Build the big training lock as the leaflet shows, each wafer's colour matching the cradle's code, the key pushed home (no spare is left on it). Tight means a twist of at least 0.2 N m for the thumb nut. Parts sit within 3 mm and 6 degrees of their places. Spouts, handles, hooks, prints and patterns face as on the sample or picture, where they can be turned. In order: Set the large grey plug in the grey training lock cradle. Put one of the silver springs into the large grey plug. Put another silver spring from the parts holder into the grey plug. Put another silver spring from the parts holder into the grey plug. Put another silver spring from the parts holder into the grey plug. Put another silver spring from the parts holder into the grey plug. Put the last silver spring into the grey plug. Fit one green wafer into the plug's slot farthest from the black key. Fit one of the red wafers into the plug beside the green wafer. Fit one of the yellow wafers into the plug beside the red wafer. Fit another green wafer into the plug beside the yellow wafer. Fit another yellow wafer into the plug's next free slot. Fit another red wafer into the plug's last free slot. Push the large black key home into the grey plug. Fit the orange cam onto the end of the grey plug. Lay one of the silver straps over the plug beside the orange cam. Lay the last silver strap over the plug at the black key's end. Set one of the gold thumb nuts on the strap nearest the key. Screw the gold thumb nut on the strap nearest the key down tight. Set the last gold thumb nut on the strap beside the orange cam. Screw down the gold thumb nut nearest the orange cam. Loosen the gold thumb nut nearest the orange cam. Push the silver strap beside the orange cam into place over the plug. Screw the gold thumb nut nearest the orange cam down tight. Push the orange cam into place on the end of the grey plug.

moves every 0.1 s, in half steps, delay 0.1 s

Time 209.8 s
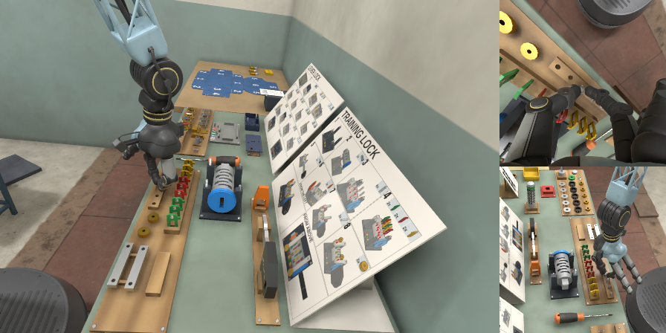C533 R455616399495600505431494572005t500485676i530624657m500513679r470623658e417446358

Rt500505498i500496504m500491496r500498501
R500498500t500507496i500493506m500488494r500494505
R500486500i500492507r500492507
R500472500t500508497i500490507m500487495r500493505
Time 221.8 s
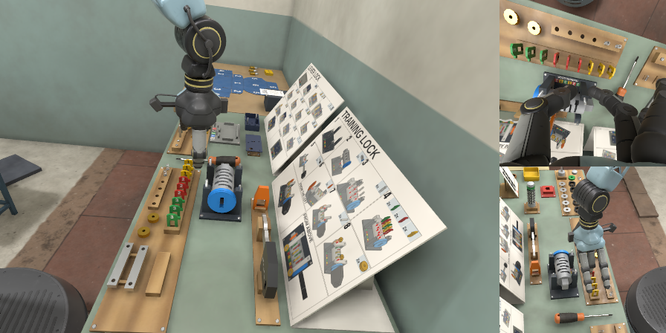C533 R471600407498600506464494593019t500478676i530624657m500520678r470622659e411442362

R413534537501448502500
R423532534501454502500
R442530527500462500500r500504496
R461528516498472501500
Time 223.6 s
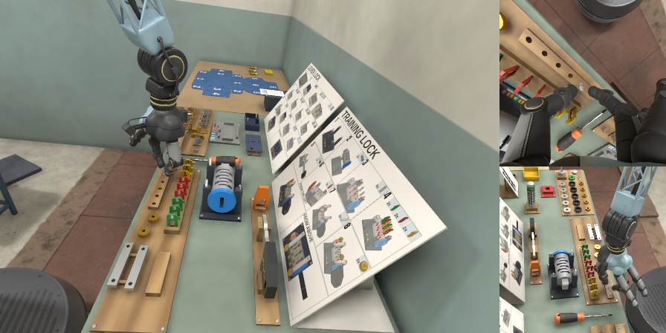C533 R455615414496600505431494572019t500478676i530624657m500520678r470622659e417447367

Rm500495500
R500500500t500505500m500495500r500503497
R500500500t500505500m500495500
Rt500505500m500495500
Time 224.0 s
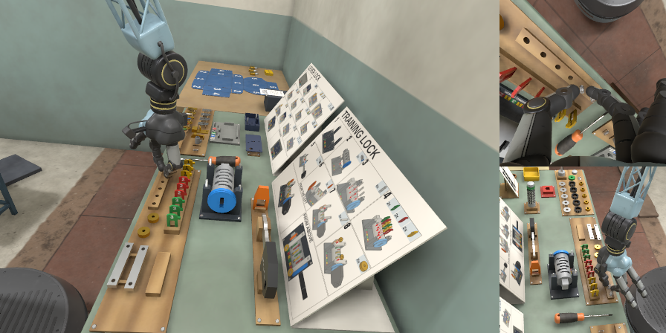C533 R455617414496600505431494572008t500483676i530624657m500515678r470621660e418448368

Rt500505500m500494500
Rt500502499i500499501m500496498
Rt500504498i500495505m500491496r500501499
R500498500t500506496i500493506m500487493r500496503
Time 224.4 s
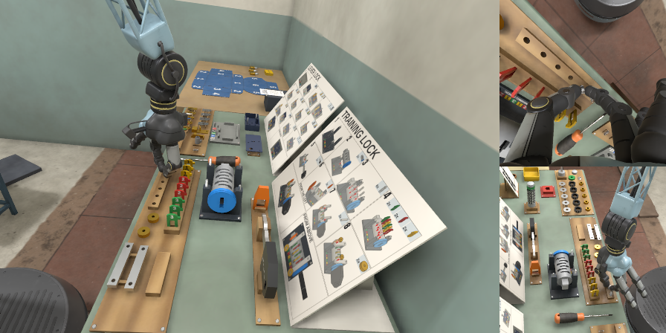C533 R455617414496600505431494572004t500485676i530624657m500513679r470621661e418448368

R500486500i500493506m500488495r500493505
R500472500t500508497i500492506m500488495r500493505
R500466500i500492506r500496503
R500466500501502502500i500492506r500499500
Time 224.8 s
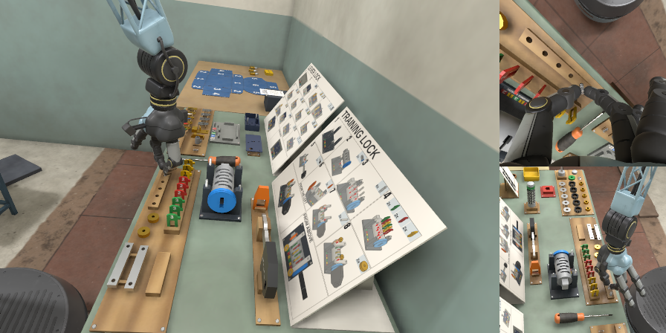C533 R455613414496600505431494572003t500485675i530615665m500512678r470608670e415445366

R504452498501506502500i500492505r500501499
R512438496500510500500i500492505
R531442490500510500500
R555456484498510501500i500494503r500504497
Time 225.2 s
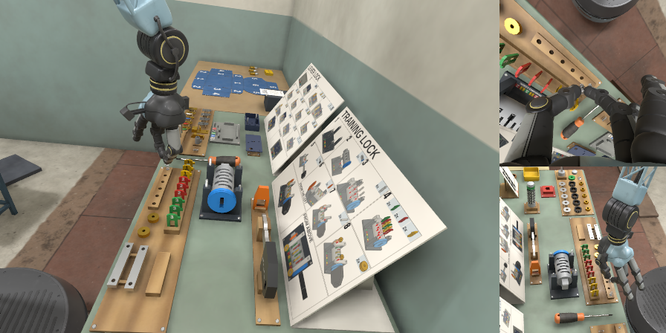C533 R457601414496600505435494575003t500485676i530606671m500512678r470604673e409439362

R581468477498512501500e509506486
R592472473500512500500i500495502e519516485
R597474473500514500500i500495502e525520482
R598474471500514500500i500495502e527524483
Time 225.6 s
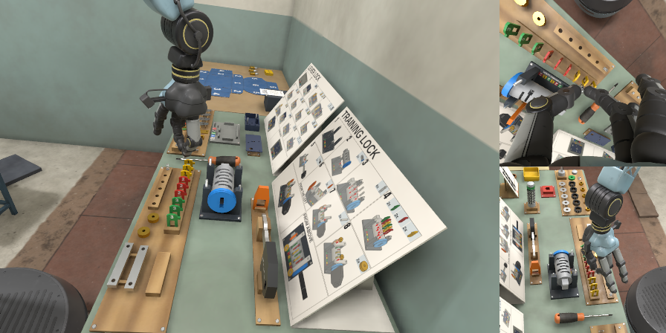C533 R474594409496600505442494581003t500485676i530599674m500512678r470602674e412442358

R595474474500512500500e529524487
R589476475500510500500e528524489
R575486478499510498500
R557500483501510497500
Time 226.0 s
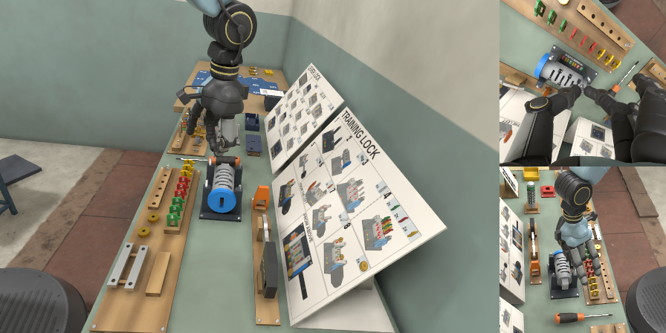C533 R494589403496600505449493586003t500485676i530595676m500512678r470602674e419448356

R534524491501508497500
R513548495499508498500
R503548501
R498534501500502500500
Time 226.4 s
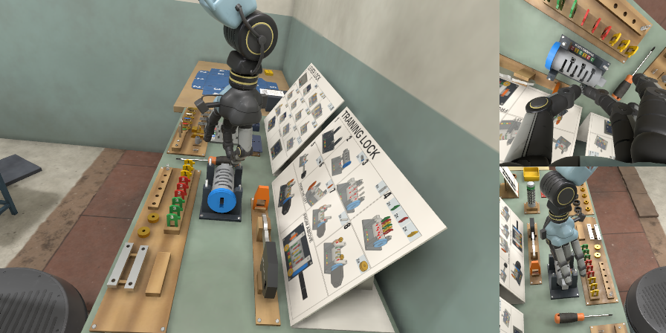C533 R501595401497600506455494589003t500485676i530595676m500512678r470602674e424453357

R499516498
hold
hold
hold
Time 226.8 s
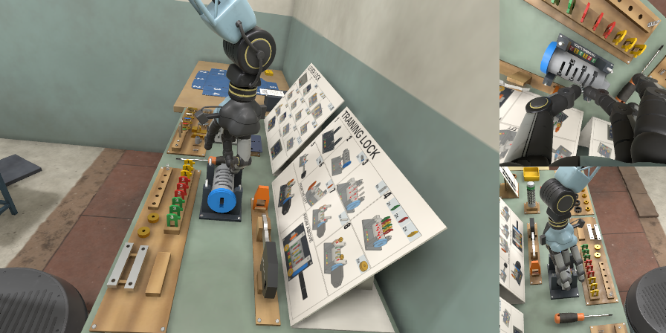C533 R501599401497600506455493589003t500485676i530595676m500512678r470602674e425454357

hold
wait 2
R498502501
R496504502t500506498m500491497r500505497
R498508501t500502499m500497499r500502499
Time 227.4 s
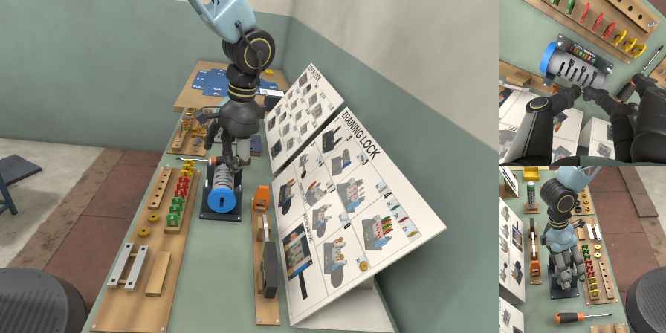C533 R500599401497600506455493589003t500485676i530595676m500512678r470602674e425454357

R500508500t500499500m500501500r500501500
R500508500
Rt500499500
R500502500t500499500m500501500r500498501
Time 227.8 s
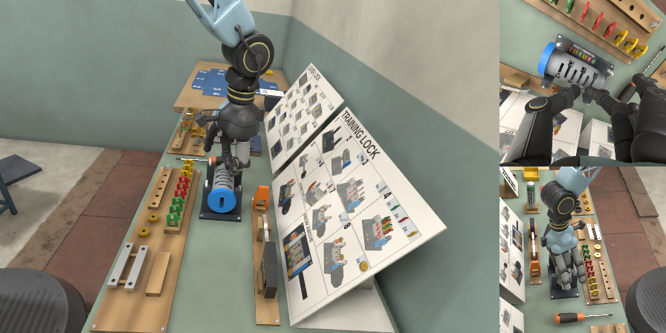C533 R500601401497600506455493589006t500484676i530595676m500514678r470602674e425455357

Rt500497500i500505497m500503500r500503499
Rt500495500i500513493m500506500r500510494
Rt500496500i500517491m500504500r500513492
Ri500516491r500515488
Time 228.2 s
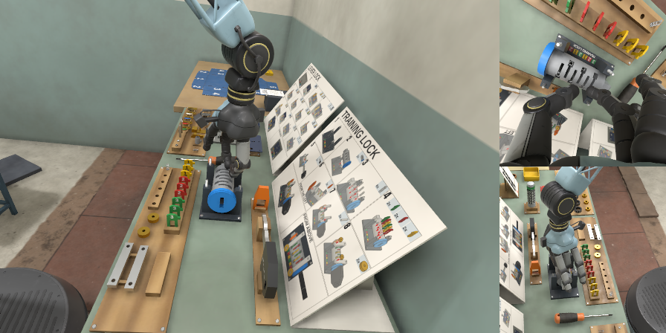C533 R500601401497600506455493589015t500480676i530607670m500518678r470610669e425455357

R500488500i500514490r500511491
R498476501i500512491m500501500r500510492
R493470504500498500500t500499500m500502500r500506495
R483474507500496500500i500505496r500504497
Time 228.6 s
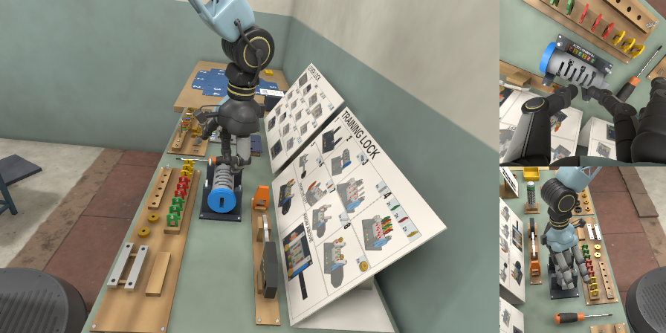C533 R500597402497600506454493589017t500479676i530623659m500519678r470624658e423453357

R461484516500492500500t500499500i500502498
R437494527500490500500r500502498
R420498536500490500500
R409498542500488500500i500503497
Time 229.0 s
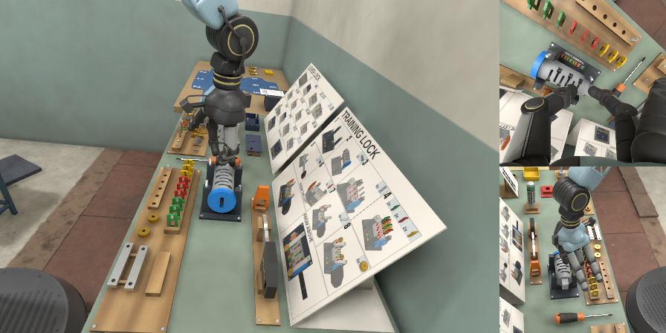C533 R487595407497600506449494586019t500478676i530622660m500520678r470624657e417447358

R403498543500486500500
R403498543500488500500
R404498542499488503500
R411502541499488503500
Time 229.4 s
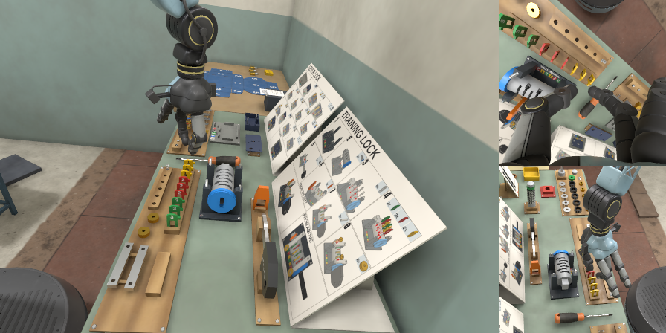C533 R466594416497600505441494580019t500478676i530622659m500520678r470625657e409439363

R428518531501488502500
R450540522501488502500
R474562511501488502500
R491574505500490500500
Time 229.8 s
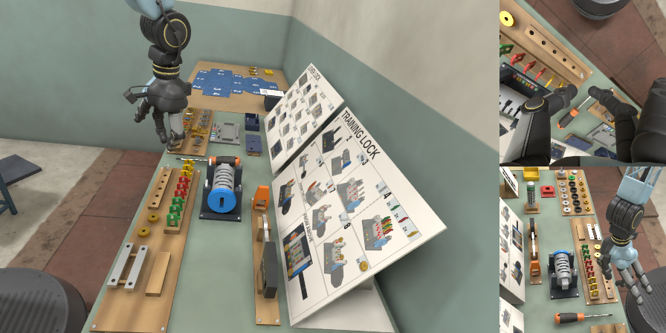C533 R455602422496600505433494574019t500478676i530622659m500520678r470625657e410440368

R498562501500492500500
R500540500
R501518497
hold
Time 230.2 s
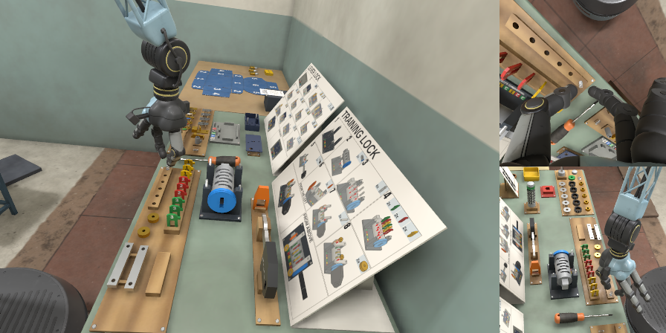C533 R455612422496600505431494572019t500478676i530622659m500520678r470625657e416446371

R500500500
hold
hold
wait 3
R499508498
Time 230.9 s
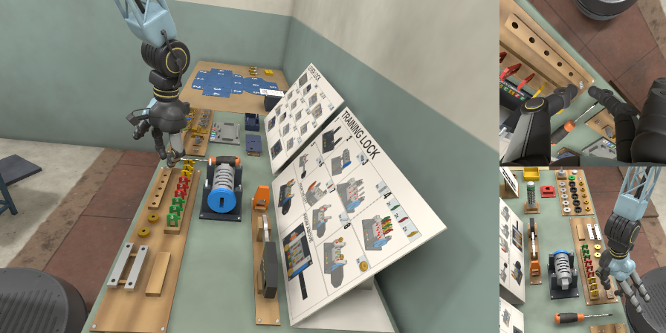C533 R455612422496600505431494572019t500478676i530622659m500520678r470625657e416446371

R499518498
R500520500
R500516500t500502500i500503497m500498500
R500510500t500506500m500494500
